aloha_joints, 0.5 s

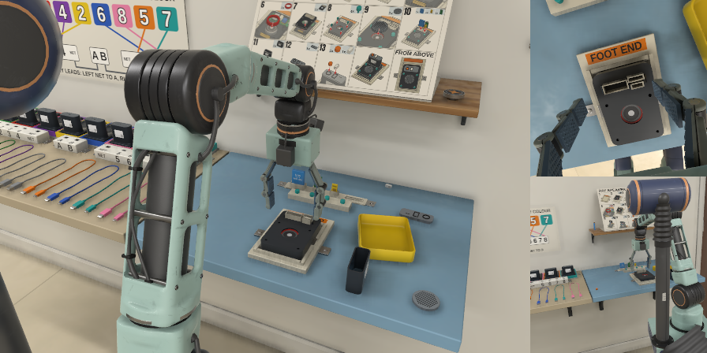R joints -28 17 -14 92 4 68 -1, 502 142 74, 6 1 -100, 25 -97 0, 98. Torso joints 143. Base. Camera -148 -317 578, 68 56 -48, 63 -77 -1
[-0.485, 0.292, -0.236, 1.614, 0.070, 1.187, -0.014, 0.71, 0.143, 0.000, 0.000, 0.000]

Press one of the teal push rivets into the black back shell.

[-0.500, 0.460, -0.207, 1.400, 0.093, 1.030, 0.040, 0.71, 0.143, 0.000, 0.000, 0.000]
